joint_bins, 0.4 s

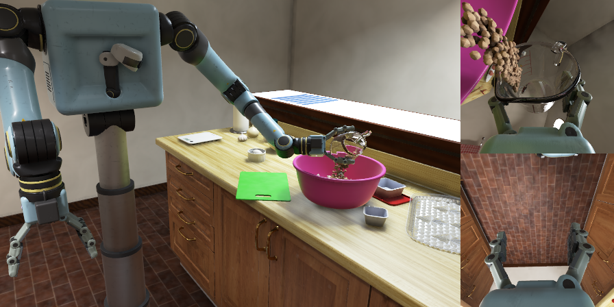R joints 29 0 86 0 -115 0, 515 -241 1100, 0 0 -100, 0 100 0, 104. L joints -25 49 86 -73 -51 71, 384 700 1143, 72 69 9, -39 29 87, 91. Torso joints 703. Camera 1171 -272 1492, -81 50 -30, 53 85 0

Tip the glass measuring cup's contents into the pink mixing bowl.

128 128 128 128 128 128 255 128 127 126 123 125 141 201 128
